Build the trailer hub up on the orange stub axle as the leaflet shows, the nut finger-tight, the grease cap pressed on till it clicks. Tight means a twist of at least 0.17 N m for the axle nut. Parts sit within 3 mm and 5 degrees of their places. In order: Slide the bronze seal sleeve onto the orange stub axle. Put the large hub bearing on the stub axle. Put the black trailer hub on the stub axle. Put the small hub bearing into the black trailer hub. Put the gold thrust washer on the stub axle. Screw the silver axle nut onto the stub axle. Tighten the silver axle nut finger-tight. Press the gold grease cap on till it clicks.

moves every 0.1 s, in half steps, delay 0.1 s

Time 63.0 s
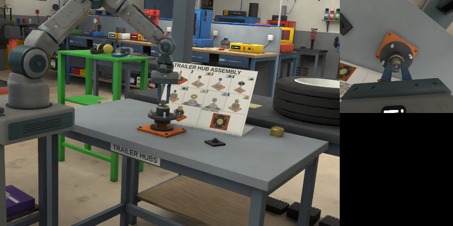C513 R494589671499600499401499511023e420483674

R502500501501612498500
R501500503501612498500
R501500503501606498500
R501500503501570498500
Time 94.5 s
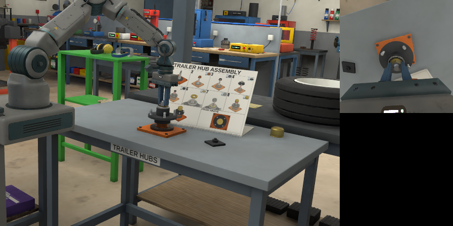C513 R495591671499600500435500576023e419489682

R500498500500534500500
R500498500500530500500
R499498502500528500500
R499498502500528500500
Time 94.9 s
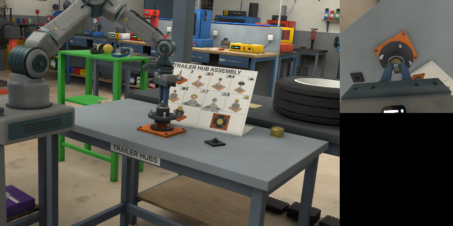C513 R495591671499600500455500590023e418490684

R499498502500528500500
R499498502500530500500
R499498502500528500500
R499498502500522500500
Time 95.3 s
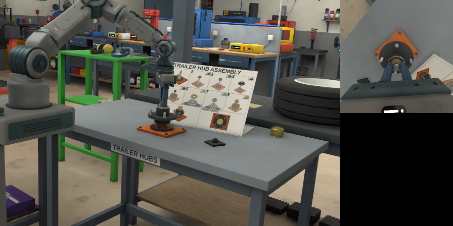C513 R495591671499600500474500597023e418492686

R499498502500514500500
R499498502500512500500
R499498502500510500500
R499498502500510500500
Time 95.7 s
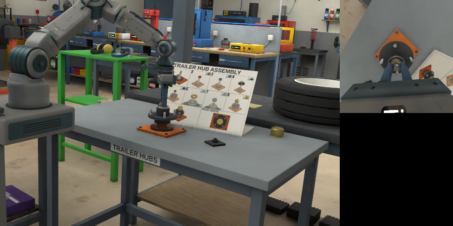C513 R495591671499600500484500599023e417493687

R499498502500510500500
R499498502500512500500
R499498502500512500500
R499498502500510500500
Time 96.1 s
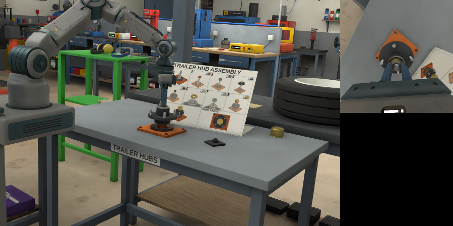C513 R495591671499600500490500600023e417493687

R499498502500510500500
R498498504500510500500
R498498504500512500500
R498498504500512500500
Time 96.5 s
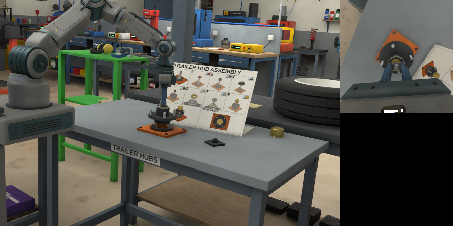C513 R495591671499600500496500600023e417494688

R499498502500510500500
R499498502500510500500
R499498502500512500500
R498498504500512500500
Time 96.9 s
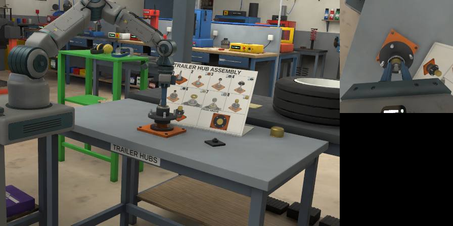C513 R495591671499600500503500600023e417494688

R498498504500512500500
R500500500500500500500
hold
hold
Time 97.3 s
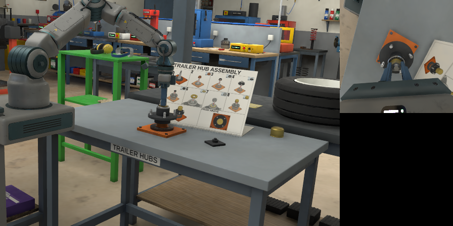C513 R495591671499600500507500600023e417495688

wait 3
R499500502500502500500
R499500502500506500500
hold
hold
